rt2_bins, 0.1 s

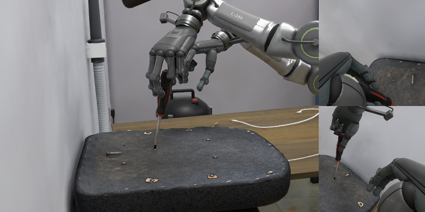R 829 -82 374, 27 41 -87, 70 54 47, 44, tips 18 24 148, 28 86 149, 8 86 149, -12 48 79, -26 47 71. L 876 170 405, 8 6 -99, -43 -90 -9, 22, tips 17 -36 148, 29 -74 149, 8 -78 149, -12 -51 67, -26 -50 60. Camera 677 1450 672, 16 -96 -23, -99 -15 -4

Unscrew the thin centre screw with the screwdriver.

0 128 128 128 128 128 128 156 128 128 128 128 128 128 128 128 128 128 128 128 128 128 128 129 130 128 128 129 116 204 128 128 128 128 127 128 129 127 128 128 128 128 128 128 128
